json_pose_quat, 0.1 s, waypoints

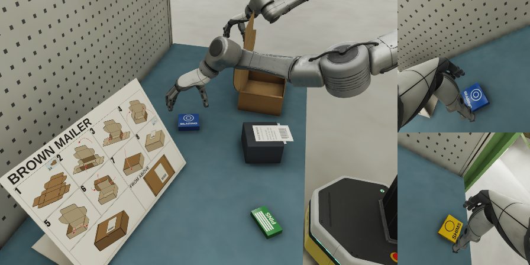R 787 -312 936, 0 -1 -100, 92 -39 0, 100, tips 9 -7 134, 24 109 136, 6 109 135, -11 110 131. L 838 264 940, 3 -8 -100, -95 -32 0, 102, tips 9 9 133, 24 -107 136, 6 -111 135, -11 -112 132. Base. Camera 556 1108 1540, 22 -74 -63, -96 -28 0
{"right": {"position": [0.787, -0.312, 0.936], "rotation": [0.004, 0.834, 0.552, -0.004], "gripper": 0.100, "thumb": [0.009, -0.007, 0.134], "index": [0.024, 0.109, 0.136], "middle": [0.006, 0.109, 0.135], "ring": [-0.011, 0.110, 0.131]}, "left": {"position": [0.838, 0.264, 0.940], "rotation": [0.023, 0.812, -0.582, 0.036], "gripper": 0.102, "thumb": [0.009, 0.009, 0.133], "index": [0.024, -0.107, 0.136], "middle": [0.006, -0.111, 0.135], "ring": [-0.011, -0.112, 0.132]}, "base": [0.000, 0.000, 0.000]}

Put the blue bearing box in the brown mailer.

{"right": {"position": [0.789, -0.310, 0.886], "rotation": [0.004, 0.831, 0.557, -0.004], "gripper": 0.090, "thumb": [0.009, -0.005, 0.134], "index": [0.025, 0.106, 0.136], "middle": [0.006, 0.105, 0.136], "ring": [-0.011, 0.106, 0.131]}, "left": {"position": [0.839, 0.264, 0.891], "rotation": [0.022, 0.811, -0.583, 0.035], "gripper": 0.097, "thumb": [0.009, 0.002, 0.134], "index": [0.025, -0.110, 0.136], "middle": [0.006, -0.108, 0.135], "ring": [-0.011, -0.106, 0.131]}}
